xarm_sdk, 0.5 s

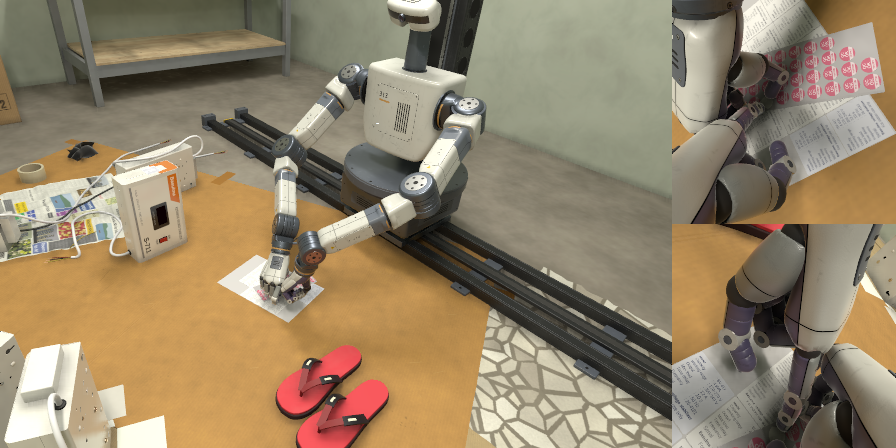R 628 4 0, 3 2 -100, 86 50 3, 28, tips 16 17 106, 16 76 108, 7 43 74, -10 40 66, -21 39 60. L 608 99 26, -10 39 -91, -24 88 41, 0, tips 33 -78 95, 27 -144 96, 5 -40 64, -10 -38 59, -22 -38 55. Base. Camera 1329 776 962, -65 -53 -55, -67 74 7
right.set_servo_cartesian([627.5, 3.6, 0.3, 178.3, -0.1, 120.3])
right.set_gripper_position(246)
right.move_thumb(16.1, 17.1, 106.4)
right.move_index(16.0, 76.3, 108.0)
right.move_middle(6.5, 43.4, 74.1)
right.move_ring(-9.8, 39.8, 66.2)
right.move_little(-21.3, 38.7, 59.7)
left.set_servo_cartesian([607.9, 98.6, 26.4, 156.1, 0.3, -164.8])
left.set_gripper_position(0)
left.move_thumb(32.8, -77.7, 94.9)
left.move_index(26.7, -144.4, 95.7)
left.move_middle(5.1, -40.1, 64.4)
left.move_ring(-10.0, -38.0, 58.7)
left.move_little(-22.2, -37.5, 54.7)
base.move(0.0, 0.0, 0.0)

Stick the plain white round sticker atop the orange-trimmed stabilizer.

right.set_servo_cartesian([629.7, 4.9, -5.8, 178.1, -0.1, 120.4])
right.set_gripper_position(243)
right.move_thumb(16.1, 16.8, 106.4)
right.move_index(15.9, 76.3, 107.9)
right.move_ring(-9.8, 40.0, 65.4)
right.move_little(-20.8, 38.8, 59.1)
left.set_servo_cartesian([606.0, 100.1, 21.4, 154.7, 0.2, -164.8])
left.set_gripper_position(3)
left.move_thumb(32.7, -78.1, 94.1)
left.move_index(26.0, -140.0, 100.6)
left.move_middle(5.2, -39.3, 64.6)
left.move_ring(-10.1, -38.0, 58.5)
left.move_little(-22.0, -37.5, 54.7)
